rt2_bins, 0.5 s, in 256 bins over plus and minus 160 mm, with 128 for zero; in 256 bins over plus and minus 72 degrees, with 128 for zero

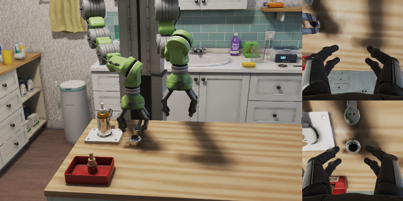R 503 172 79, 0 0 -100, -19 98 0, 63, tips 19 -40 147, 18 39 146, -18 39 146, -18 -39 147. L 535 369 189, -1 0 -100, -20 98 0, 70, tips 19 43 147, 18 -43 147, -18 -43 147, -18 43 146. Base. Camera 1562 591 633, -89 -29 -36, -30 95 -2

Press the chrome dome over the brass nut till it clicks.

0 124 129 92 129 128 129 135 128 131 128 128 125 128 128 125 128 128 131 128 128 128 128 128 128 128 113 128 128 128 128 128 128 128 128 128 128 128 128 128 128 128
